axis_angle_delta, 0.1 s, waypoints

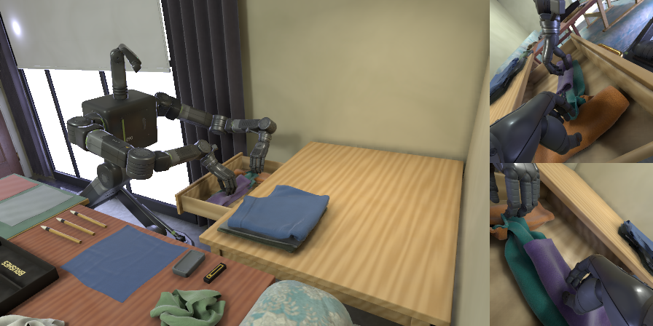R 511 110 707, 1 0 -100, 98 18 1, 16, tips 16 32 124, 21 63 125, 4 64 125, -13 59 122, -28 60 109. L 534 338 720, 0 -2 -100, -3 100 -2, 31, tips 15 -24 124, 21 -71 125, 4 -70 126, -13 -70 122, -27 -72 110. Base. Camera 1313 -963 1413, -50 77 -40, 85 52 -7

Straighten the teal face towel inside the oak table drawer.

right position: 0.0 0.0 0.0; rotation: -0.20 0.92 0.33 0.2; gripper: 1.8; thumb: 0.0 -0.2 0.0; index: 0.0 0.1 0.0; middle: 0.0 -0.1 0.0; ring: 0.0 0.0 0.0; little: 0.0 0.0 0.0
left position: 0.1 0.3 0.0; rotation: -0.98 -0.11 -0.19 0.3; gripper: 3.1; thumb: 0.0 0.0 0.1; index: 0.0 0.1 0.0; middle: 0.0 0.0 0.0; ring: 0.0 0.1 0.0; little: 0.0 0.0 0.0
base: 0.1 0.0 0.0
